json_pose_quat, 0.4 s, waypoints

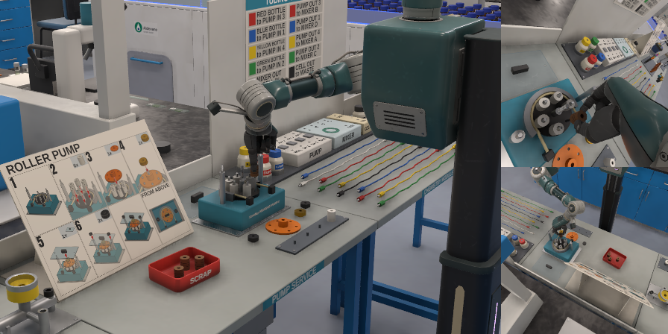R 516 -107 142, 0 0 -100, 50 -87 0, 7, tips 15 31 124, 15 61 126, 6 45 64, -10 42 57, -22 41 52. Base. Camera -528 1342 768, 55 -76 -33, -81 -59 0
{"arm": {"position": [0.516, -0.107, 0.142], "rotation": [0.002, 0.966, 0.260, -0.002], "gripper": 0.007, "thumb": [0.015, 0.031, 0.124], "index": [0.015, 0.061, 0.126], "middle": [0.006, 0.045, 0.064], "ring": [-0.010, 0.042, 0.057], "little": [-0.022, 0.041, 0.052]}, "base": [0.000, 0.000, 0.000]}

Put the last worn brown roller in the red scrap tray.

{"arm": {"position": [0.504, -0.053, 0.142], "rotation": [0.003, 0.933, 0.360, -0.001], "gripper": 0.000, "thumb": [0.016, 0.044, 0.120], "index": [0.017, 0.047, 0.121], "middle": [0.006, 0.045, 0.063], "ring": [-0.010, 0.041, 0.057], "little": [-0.021, 0.040, 0.053]}}
